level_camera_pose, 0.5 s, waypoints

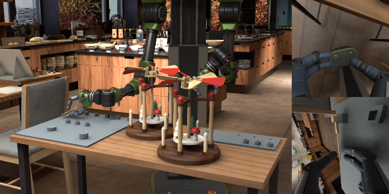R -406 501 2034, -75 61 26, 56 79 -24, 15, tips 0 -17 145, 12 15 146, -12 15 147. L 308 430 2022, -9 99 -14, -96 -4 29, 40, tips 0 29 129, 12 -28 131, -12 -28 130. Base. Camera 539, 0 21 98, 100 1 0
R398625759425561526556579476015t500500500i500500500m500500500 L577608756491599486404496529040t500500500i500500500m500500500 B500500500

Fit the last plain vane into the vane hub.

R396626759425561526556579475014t500502500i500499500m500498500
